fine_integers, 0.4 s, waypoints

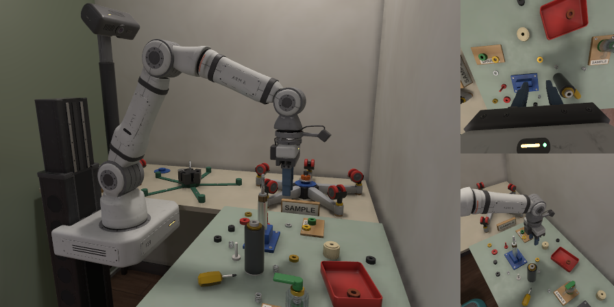R 602 -34 196, 0 0 -100, 0 -100 0, 36. Camera 704 -822 465, -30 93 -22, 95 31 -1
60184,-3386,19556,31374,21,41,3576

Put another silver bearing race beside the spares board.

52775,2498,23694,31403,28,-60,3576
